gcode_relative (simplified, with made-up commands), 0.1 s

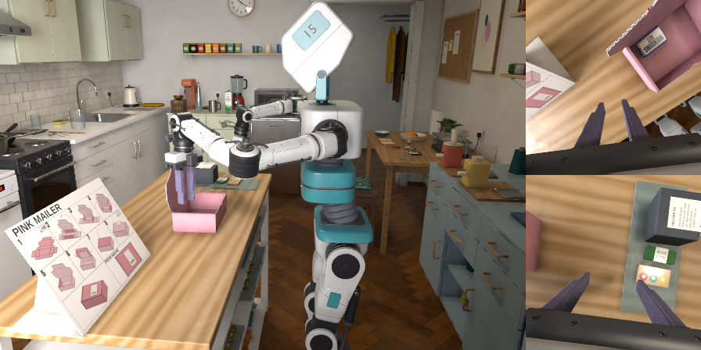R 451 -363 120, 21 -1 -98, -6 -100 -1, 98. L 523 231 173, 0 0 -100, -50 -87 0, 36. Base. Camera 163 1542 640, 8 -96 -28, -100 -8 0

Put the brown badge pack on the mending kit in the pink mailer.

T1 G91 G1 X-0.1 Y-28.5 Z-3.1
